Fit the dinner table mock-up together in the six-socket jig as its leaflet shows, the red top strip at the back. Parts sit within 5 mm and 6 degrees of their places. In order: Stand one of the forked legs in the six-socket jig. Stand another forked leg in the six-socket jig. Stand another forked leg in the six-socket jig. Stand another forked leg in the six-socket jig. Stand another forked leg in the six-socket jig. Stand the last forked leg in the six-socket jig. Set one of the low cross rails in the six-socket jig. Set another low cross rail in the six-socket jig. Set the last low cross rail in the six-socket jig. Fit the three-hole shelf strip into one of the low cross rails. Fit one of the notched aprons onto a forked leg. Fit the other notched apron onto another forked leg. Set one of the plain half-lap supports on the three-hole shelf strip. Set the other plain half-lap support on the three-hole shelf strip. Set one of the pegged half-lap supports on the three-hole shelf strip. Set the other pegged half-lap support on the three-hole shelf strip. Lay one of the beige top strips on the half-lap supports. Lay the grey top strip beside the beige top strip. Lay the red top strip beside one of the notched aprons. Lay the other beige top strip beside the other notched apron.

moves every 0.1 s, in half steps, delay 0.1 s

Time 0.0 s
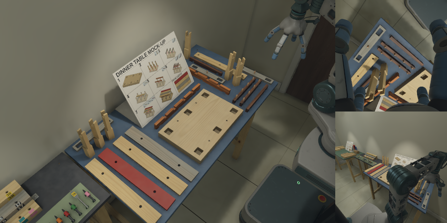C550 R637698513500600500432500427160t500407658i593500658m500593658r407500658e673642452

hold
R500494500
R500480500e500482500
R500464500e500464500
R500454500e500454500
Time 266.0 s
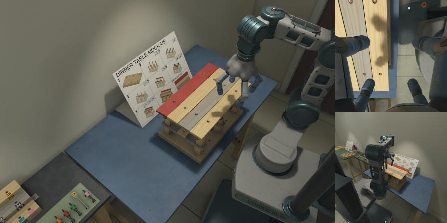C550 R564686431500600500509500400102t500440657i560500657m500560658r440500657e629630420

hold
hold
hold
hold
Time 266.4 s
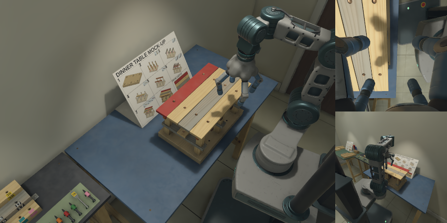C550 R564686431500600499509499400102t500440657i560500657m500560658r440500657e629630420

hold
hold
hold
hold
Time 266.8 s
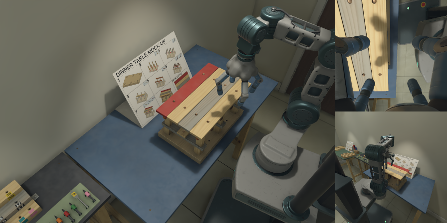C550 R564686431500600499509499400102t500440657i560500657m500560658r440500657e629630420

done
